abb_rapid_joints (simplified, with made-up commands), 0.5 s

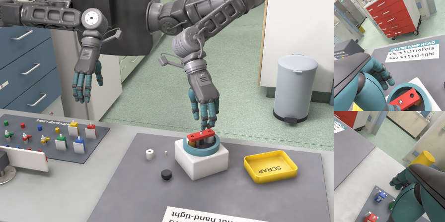R joints 107 11 -92 107 -111 90 -83, 451 89 177, 0 0 -100, 100 0 0, 96, tips 15 -12 123, 21 106 124, 4 106 125, -13 107 122. L joints -24 117 21 109 74 -66 78, 540 463 168, 0 1 -100, -76 -64 0, 38, tips 15 -20 124, 24 -73 126, 6 -73 125, -10 -40 66. Torso joints 274. Camera 1470 642 753, -83 -25 -50, -27 96 -3
T_ROB_R: MoveAbsJ [106.6,10.7,-92.5,107.2,-111.0,90.1,-83.0], v10, fine, tool0;
T_ROB_R: g_MoveTo 96.0;
T_ROB_R: Set_thumb [14.9,-12.0,123.1];
T_ROB_R: Set_index [21.1,105.6,124.2];
T_ROB_R: Set_middle [3.9,106.3,125.3];
T_ROB_R: Set_ring [-12.6,106.7,121.6];
T_ROB_L: MoveAbsJ [-23.8,116.5,20.7,108.6,74.1,-66.4,78.4], v10, fine, tool0;
T_ROB_L: g_MoveTo 38.2;
T_ROB_L: Set_thumb [15.2,-20.2,124.5];
T_ROB_L: Set_index [24.0,-73.4,125.9];
T_ROB_L: Set_middle [6.5,-73.4,125.4];
T_ROB_L: Set_ring [-10.3,-40.0,66.5];
Set_torso [273.7];

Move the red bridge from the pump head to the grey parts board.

T_ROB_L: MoveAbsJ [-27.7,116.3,19.6,109.6,70.1,-63.2,82.5], v80, fine, tool0;
T_ROB_L: Set_thumb [15.3,-20.8,124.4];
T_ROB_L: Set_index [23.9,-73.0,125.6];
T_ROB_L: Set_middle [6.4,-72.9,125.3];
T_ROB_L: Set_ring [-10.4,-40.2,65.8];
